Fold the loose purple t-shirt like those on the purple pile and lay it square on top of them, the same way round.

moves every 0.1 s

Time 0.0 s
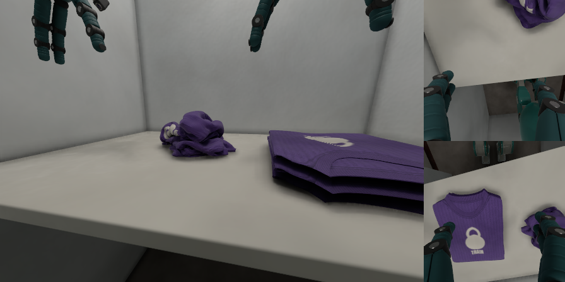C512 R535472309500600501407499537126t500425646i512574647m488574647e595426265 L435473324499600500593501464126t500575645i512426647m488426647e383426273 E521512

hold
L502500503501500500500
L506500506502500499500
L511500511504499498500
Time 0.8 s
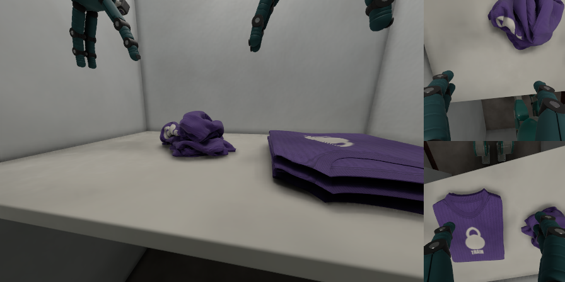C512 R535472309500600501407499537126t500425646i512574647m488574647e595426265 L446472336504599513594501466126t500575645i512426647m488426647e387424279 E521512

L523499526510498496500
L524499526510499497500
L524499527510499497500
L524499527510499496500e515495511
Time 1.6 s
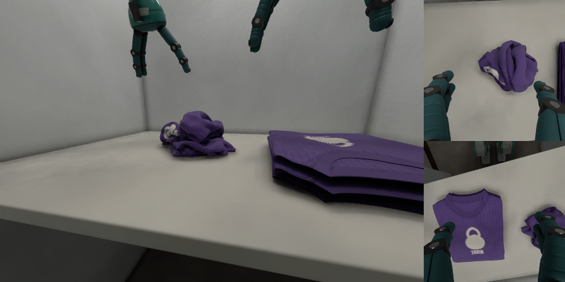C512 R535472309500600501407499537126t500425646i512574647m488574647e595426266 L467472360512590541595501470126t500575645i512426647m488426647e401418288 E521512

L524499526510499496500e515501513
L522499525509499497500e514503514
L519500522508499497500e512503513
L515500518507499497500e509503510
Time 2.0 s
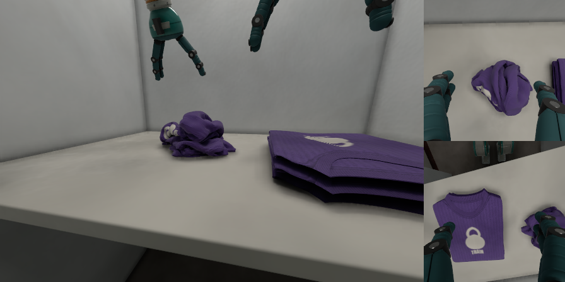C512 R534470308500600501407499537126t500425646i512574647m488574647e593425264 L475470369516584552596500471126t500575645i512426647m488426647e407417293 E521512

L511500512505499498500e507503507
L507499507503499499500e504502504
L503499503
hold
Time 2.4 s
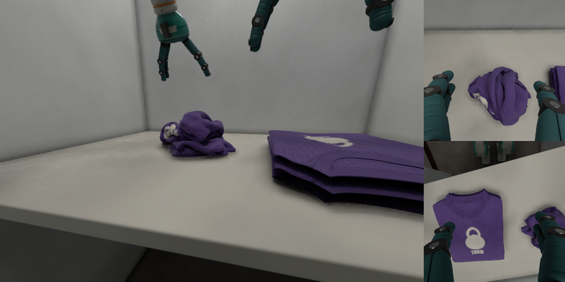C512 R535472309500600501407499537126t500425646i512574647m488574647e595426265 L479471373516582555596500473126t500575645i512426647m488426647e410419296 E521512

L499501500
hold
hold
hold
R500499500e501503502
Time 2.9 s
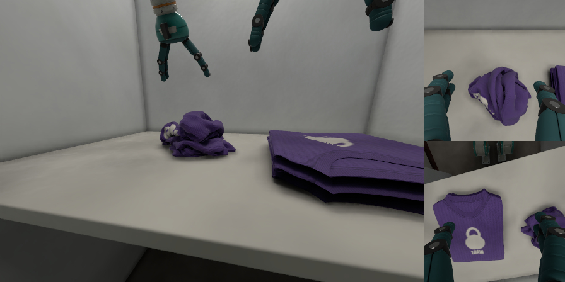C512 R535472309500600501407499537126t500425646i512574647m488574647e595426265 L479471373516582555596500473126t500575645i512426647m488426647e410419296 E521512

R500497500e501507505 L500501500
R500495500e501507506 Le501496500
R500493500e500504505 Le501494500
R499491500e500501504 Le501491500
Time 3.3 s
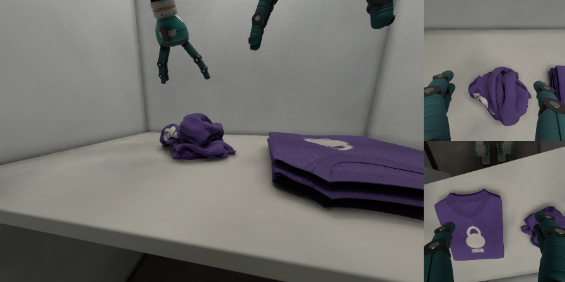C512 R534470308500600501407499537126t500425646i512574647m488574647e594430266 L478473372516582555596500472126t500575645i512426647m488426647e409419296 E521512

R500490500e500500504 L500501500e501490500
R500489500e499498503 Le502489500
R500488500501500500500e499496502 Le503488500
R500486500e498494501 L500501500e504486500
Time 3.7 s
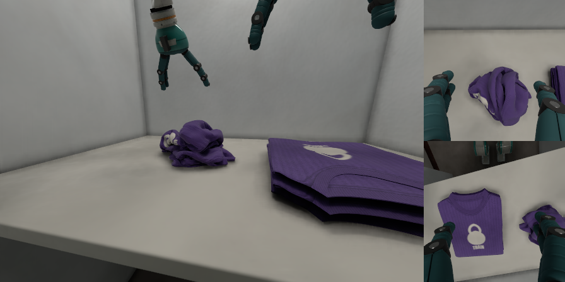C512 R535471306500600501407499537126t500425646i512574647m488574647e594435266 L478479370516582555596500472126t500575645i512426647m488426647e410420293 E521512

R500485500e498492501 Le505484500
R500485500e497490500 Le505483500
R500484500e497489499 Le506483500
R499483499e496488499 L500502500e507482499
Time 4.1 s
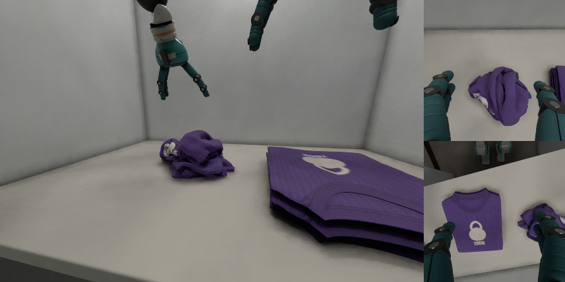C512 R535472306500600501407499537126t500425646i512574647m488574647e593439265 L479487370516582555596500472126t500575645i512426647m488426647e413421293 E521512

R499483499e496488498 Le508482499
R500483500e496487497 Le507484500
R500484500e496487496 Le503490503
R500484500e495487495 Le500495504
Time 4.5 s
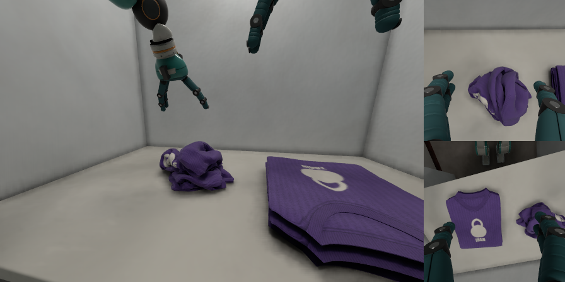C512 R532472304500600501407499537126t500425646i512574647m488574647e589441262 L476495369516582555596500472126t500575645i512426647m488426647e413423291 E521512

R500485500e495488495 Le498498504
R500487500e494489495 L499501500e497500504
R500487500e494489494 Le496502503
R500488500e494491494 L499500500e495505503
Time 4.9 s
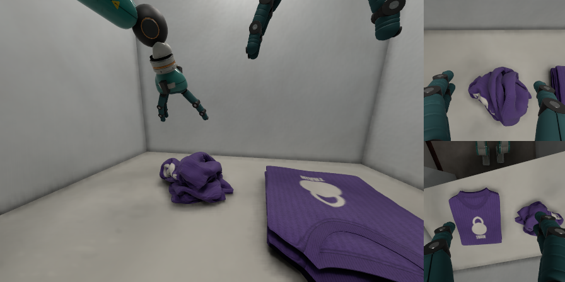C512 R534474302500600501407499537126t500425646i512574647m488574647e588444258 L478503366516582555596500472126t500575645i512426647m488426647e413430291 E521512

R500491501e494494495 L499501500e495508503
R500492501e494495496 Le494509502
R500494500e495497497 L499500500e494510501
R500495501e495499498 L499500500e494510501
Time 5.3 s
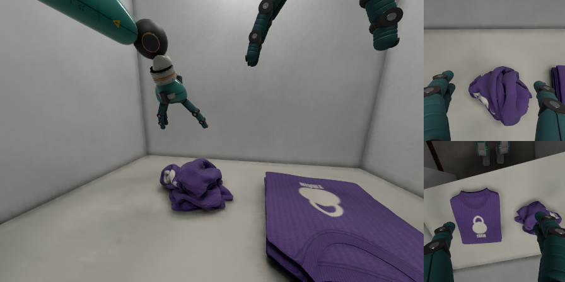C512 R534476302500600501407499538126t500425646i512574647m488574647e586447256 L478508366516582555596500472126t500575645i512426647m488426647e411439291 E521512

R500496501e495500499 L499498500e495508500
Re497503500 Le497505500
R501500501500500500500 L500499500
R500501500
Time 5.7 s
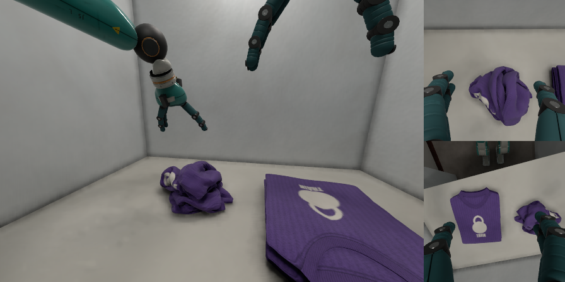C512 R530483303499600501407499537126t500425646i512574647m488574647e581455257 L473516367516582555596500472126t500575645i512426647m488426647e406449292 E521512

hold
hold
hold
E501504
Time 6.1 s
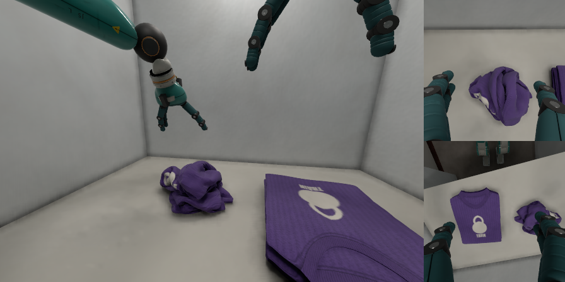C512 R530483303500600501407499537126t500425646i512574647m488574647e581455257 L473515367516582555596500472126t500575645i512426647m488426647e406448292 E521512

E506521
E512542
E516554
E513545
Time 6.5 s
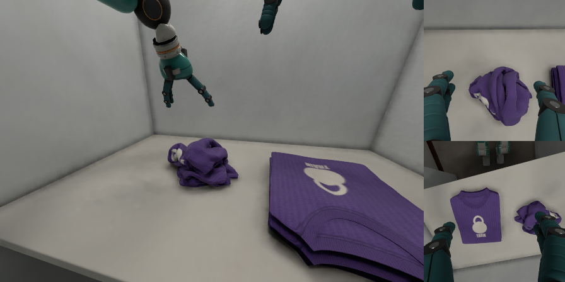C520 R537474301500600501409499541126t500425646i512574647m488574647e586447253 L483507367519582554595500468126t500575645i512426647m488426647e412440295 E524521

hold
hold
hold
hold
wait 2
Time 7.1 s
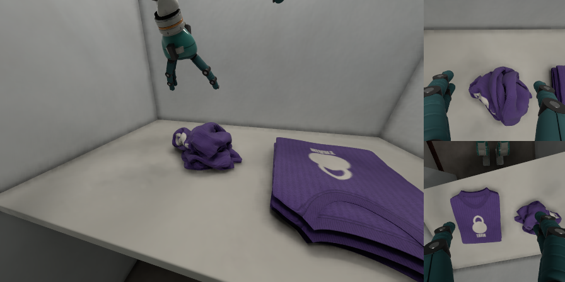C524 R538474302500600501410499543126t500425646i512574647m488574647e585446253 L486506370520582554594500465126t500575645i512426647m488426647e413440300 E525525

hold
B501498500
B502492500
B504484500
B506477501
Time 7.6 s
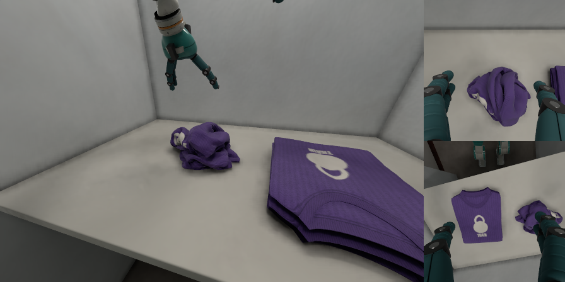C525 R539473300500600501410500543126t500425646i512574647m488574647e587445250 L487505368520582554594499466126t500575645i512426647m488426647e415439297 E525525

B507472501
R502500500 B508469501
B508468500
B508468501
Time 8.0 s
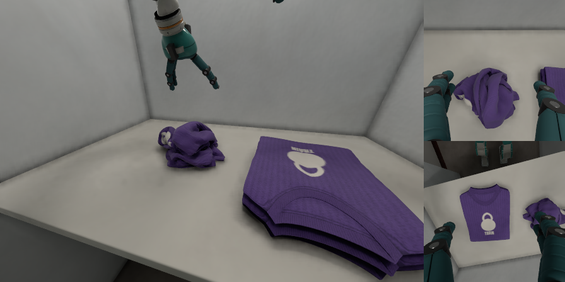C525 R540476299500600501410499543126t500425646i512574647m488574647e587448249 L487508366520582554594500466126t500575645i512426647m488426647e415441296 E525525

B508470501
B507474501
B505480500
B504487500
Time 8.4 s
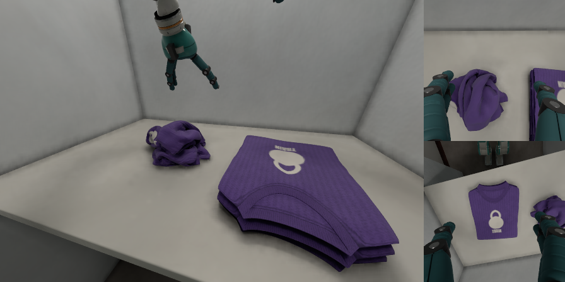C524 R543475301499600501409499542126t500425646i512574647m488574647e590447251 L490507368519582554594500466126t500575645i512426647m488426647e417440297 E525525

B502494500
hold
hold
hold
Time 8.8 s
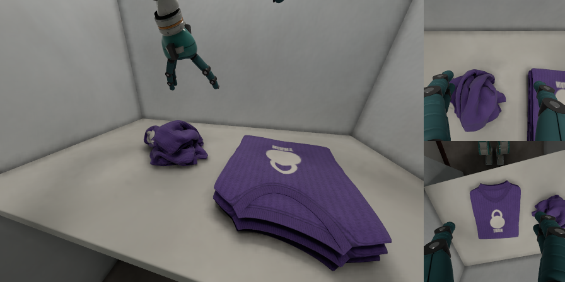C524 R542474301500600501409499542126t500425646i512574647m488574647e589447251 L489507368520582554594500466126t500575645i512426647m488426647e417440297 E525525

hold
hold
hold
L498499501
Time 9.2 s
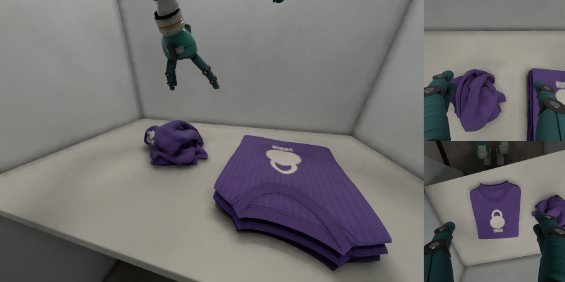C524 R542474301500600501409499542126t500425646i512574647m488574647e589447251 L489507368520582554594500466126t500575645i512426647m488426647e417440297 E525525

L495497502501499501500
L491494503502499502500
L486492505502499503500
L481489506503498503500e494491494
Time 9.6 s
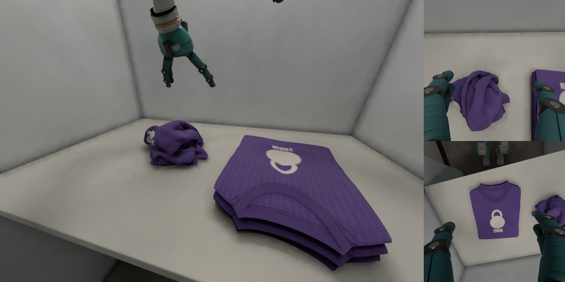C524 R542474301500600501409499542126t500425646i512574647m488574647e589447251 L485505369517581556594503467126t500575645i512426647m488426647e415439296 E525525

L478487507503497504500e493488492
L474484507504497505500e491489492
L469484508504497505500e488490491
L465481508504496505500e486488488
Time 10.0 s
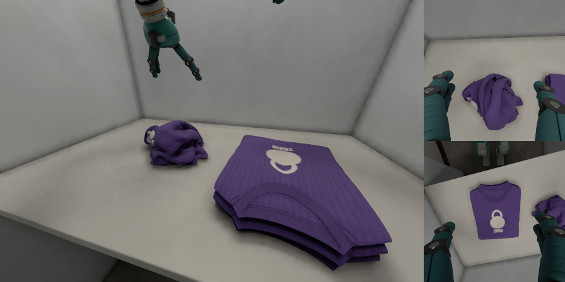C524 R542475301500600501409499542126t500425646i512574647m488574647e589447252 L474498373509579561595511472126t500575645i512426647m488426647e411434292 E525525

L461480507504495505500e486489488
L458480506504494506500e483490486
L455481505503494506500e483491486
L452482503503493506500e481492485
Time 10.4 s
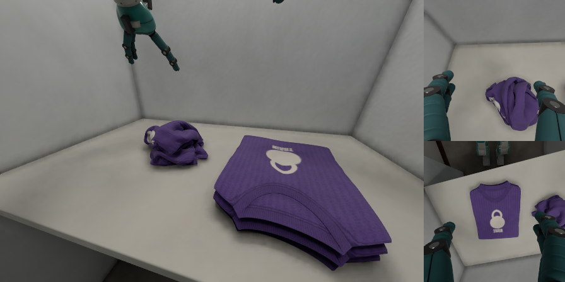C524 R542475301500600501409499542126t500425646i512574647m488574647e589447252 L455490376498576565596520480126t500575645i512426647m488426647e404430286 E525525

L450483501503493505500e479494485
Re500499500 L449487498502493504500e478497483
L448489496501492504500e478499483
L449495493499492504500e478503484
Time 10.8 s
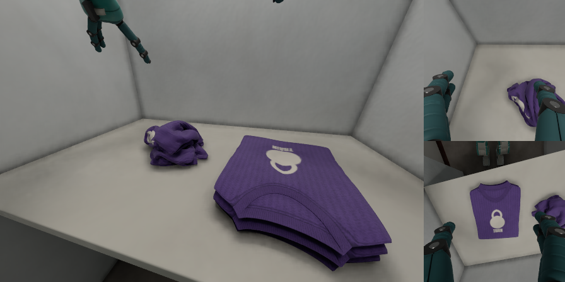C524 R542475301500600501409499542126t500425646i512574647m488574647e589446251 L433484375486573567596526492126t500575645i512426647m488426647e394429279 E525525

L452498491498493502500e478505484
L456505489497494501500e478509486
L460511488497494501500e478514488
L465515488496495500500e480514489
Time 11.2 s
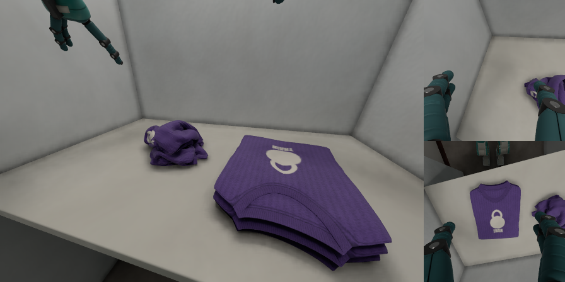C524 R542474301500600501409499542126t500425646i512574647m488574647e589446251 L413485370478575563596528500126t500575645i512426647m488426647e384433272 E525525

L471520488494496499500e483516492
L477521490494498498500e485520495
L482523494494500497500e486522498
L485522498493502496500e488523501
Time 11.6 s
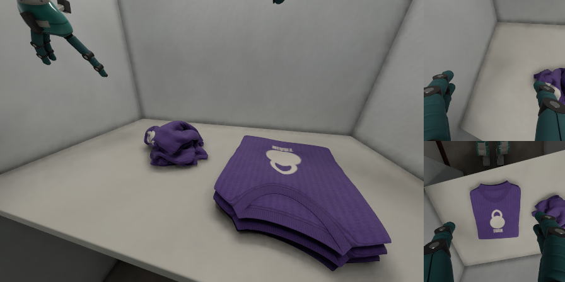C524 R542475301500600501409499542126t500425646i512574647m488574647e589446251 L403495366479581555597525500126t500575645i512426647m488426647e376442270 E525525

L489522500492504495500e491523504
L496524502492505495500e493525508
L504524503492507495500e497524511
L511525504492509495500e500523513
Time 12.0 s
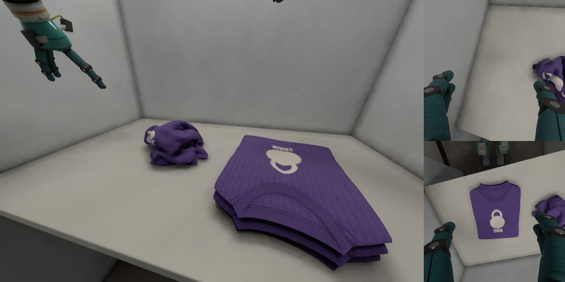C524 R542474301500600501409499542126t500425646i512574647m488574647e589446251 L401504367490588546598517490126t500575645i512426647m488426647e374452273 E525525

L516526504492510496500e503523515
L520523505492511496500e506520517
Re500502502 L524520505493512496500e509517517
L528516505494512496500e510513516
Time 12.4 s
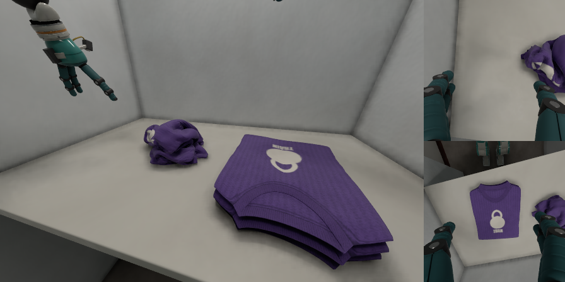C525 R535473300500600501410499543126t500425646i512574647m488574647e582445251 L403513368502593536595509472126t500575645i512426647m488426647e369459280 E525525

L530513505495512497500e512512517
L531514504495513498500e513512517
L531511504496513499500e514509517
L530507505497512499500e515507517
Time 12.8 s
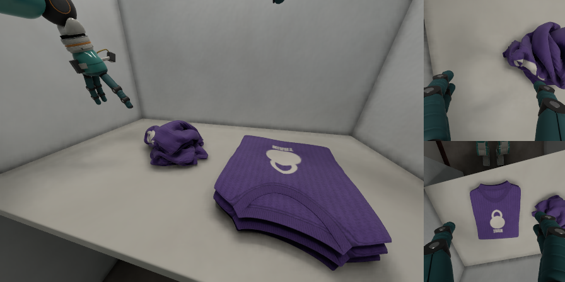C524 R542475301500600501409499542126t500425646i512574647m488574647e589447252 L423520370511595528589503454126t500575645i512426647m488426647e382466288 E525525

L528504504497512499500e515503515
L527503502497511499500e514501513
L525501502498510500500e513500511
L522501502499509500500e512500511
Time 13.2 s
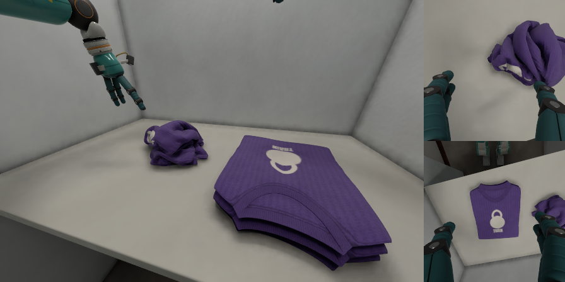C524 R542474301500600501409499542126t500425646i512574647m488574647e589447252 L435521371516596522580500440126t500575645i512426647m488426647e388467294 E525525

L519499502499508500500e511499509
L516500501499507500500e510500508
L513498501500505500500e508499506
L509499500500504501500e506499505
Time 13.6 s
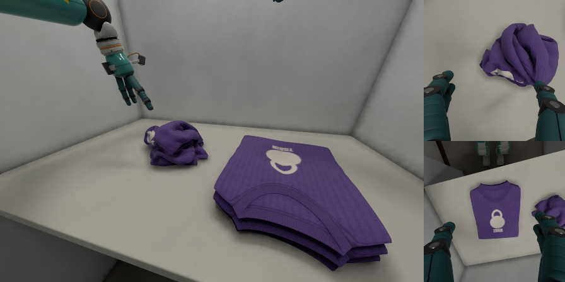C524 R542474301500600501409499542126t500425646i512574647m488574647e589447251 L442521372518596519573500432126t500575645i512426647m488426647e392466297 E525525

L506500500e504499503
L504500500500501500500
hold
L500501500
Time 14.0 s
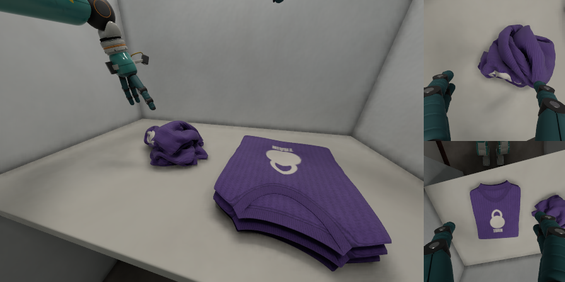C524 R542475301500600501409499542126t500425646i512574647m488574647e589447251 L444521372518597519571500430126t500575645i512426647m488426647e394466298 E525525

hold
hold
L499501502500501500500t500498501i500502501m500502501
L499503503t500491503i500507502m500507502
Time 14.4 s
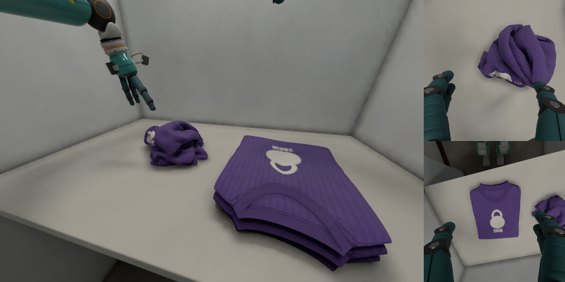C524 R542475301500600501409499542126t500425646i512574647m488574647e589447251 L444521372518597519571500429126t500575646i512426647m488426647e394466298 E525525

L499506505500502500500t500495500i500505500m500505500
L498508507500502500500t500493499i500507499m500507499
L498510509499502500500t500496500i500501500m500501500
L498511510500503500500t500488502i500509502m500509502
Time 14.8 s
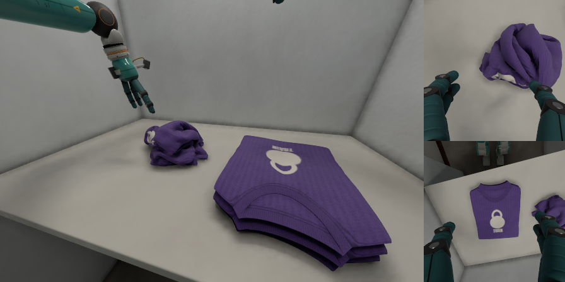C524 R542475301500600501409499542126t500425646i512574647m488574647e589447251 L443524375519597517569500428115t500566646i512434647m488434647e396469300 E525525

L499511510500503500500t500497499i500505499m500505499
L499511509500502500500t500493498i500509499m500509499
L499511509500503500500t500495498i500507498m500507498
L499512508500503500500t500494499i500510499m500510499
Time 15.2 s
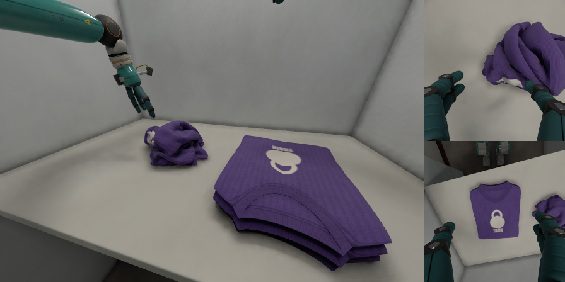C524 R542475301500600501409499542126t500425646i512574647m488574647e589447251 L443529380520597516566500424098t500558646i512443647m488443647e400472302 E525525

L500512507500503500500t500494500i500511500m500511500
L500512507t500493500i500507500m500507500
L500512507500502500500t500493500i500505500m500505500
L500512506500503500500t500493500i500508500m500508500
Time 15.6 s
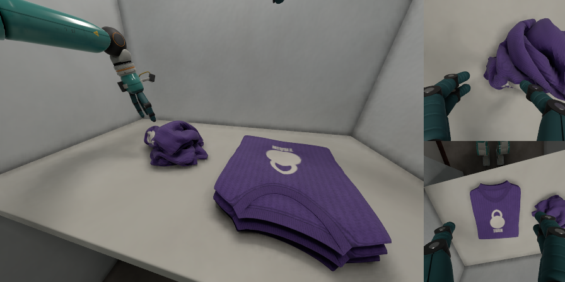C524 R542475301500600501409499542126t500425646i512574647m488574647e589447251 L443534383520597515563499422080t500550646i512453647m488453647e403475304 E525525

L501512505501503500500t500493500i500505500m500505500
L502513504501502500500t500492500i500505500m500505500
L502513504t500492500i500505500m500505500
L502513504t500494500i500505500m500505500
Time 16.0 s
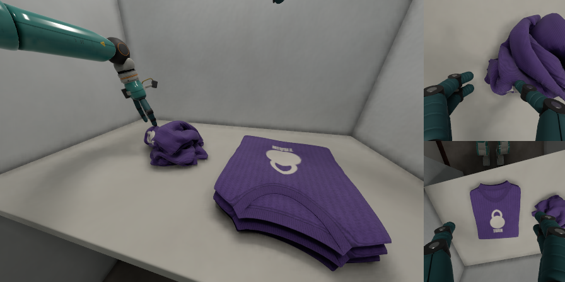C524 R542475301500600501409499542126t500425646i512574647m488574647e589447251 L444540385521597515560500420065t500541646i512459647m488459647e406478305 E525525

L502513503t500499500i500502500m500502500
L502514503t500491498i500508499m500508499
L502514503t500498500i500503500m500503500
L502514502t500492499i500506500m500506500
